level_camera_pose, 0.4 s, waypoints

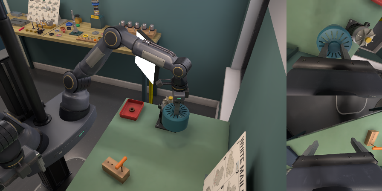R -381 669 380, 0 100 0, 52 0 85, 110. L 153 690 758, 0 100 0, 7 0 100, 39. Camera 1751, 0 63 78, 100 0 0
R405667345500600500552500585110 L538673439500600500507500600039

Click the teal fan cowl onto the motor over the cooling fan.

L537659454500600500507500600000
